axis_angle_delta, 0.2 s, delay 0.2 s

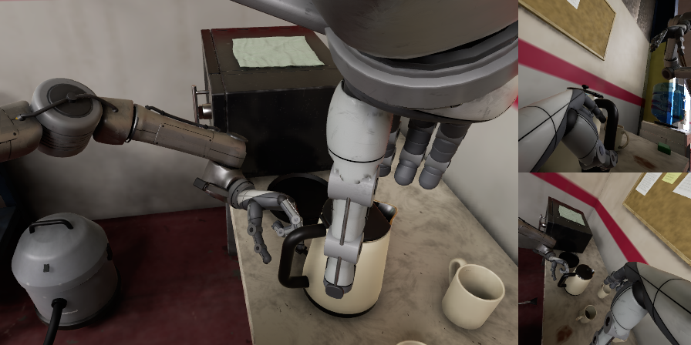R 391 -293 1343, 0 0 -100, 100 0 0, 104, tips 9 -10 133, 25 112 135, 7 113 135, -11 113 131. L 603 -124 987, -62 -69 -37, -43 70 -57, 36, tips 13 -14 134, 16 -86 136, 7 -47 80, -11 -43 71. Camera 189 -334 1523, 66 42 -62, 55 -83 2

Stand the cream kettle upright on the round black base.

right position: 0.0 0.0 0.0
left position: -2.3 -2.3 -1.3; rotation: 0.08 0.18 -0.98 0.4; gripper: 2.9; thumb: 0.1 -0.3 0.0; index: 0.0 0.8 0.0; middle: 0.0 0.0 0.0; ring: 0.0 0.0 0.0
